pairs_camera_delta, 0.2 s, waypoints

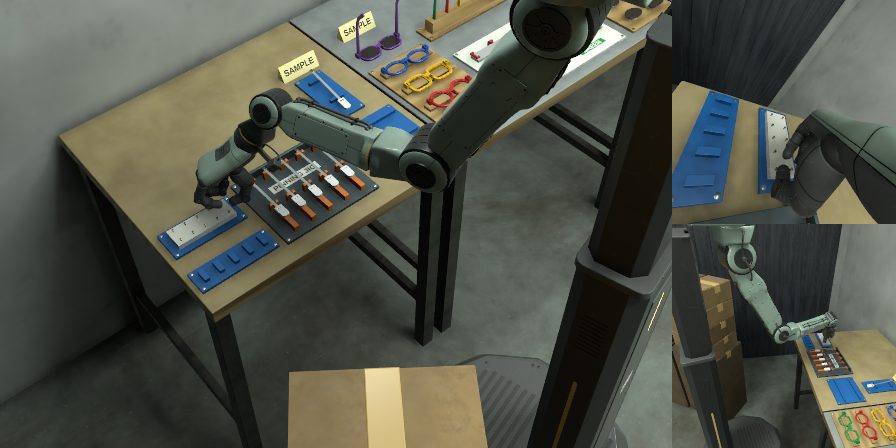R -231 -40 1767, 5 65 75, -99 15 -6, 3, tips 23 40 128, 24 73 130, 8 52 90, -13 48 80. Base. Camera 1324, -5 -66 -75

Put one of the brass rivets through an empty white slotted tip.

position x=+0 y=+7 z=+8 rotation rx=+0.0 ry=+0.0 rz=+0.0 grip=+1 thumb thumb_x=+0 thumb_y=+0 thumb_z=+0 index index_x=+0 index_y=+0 index_z=+0 middle middle_x=+0 middle_y=+1 middle_z=+0 ring ring_x=+0 ring_y=-1 ring_z=+0
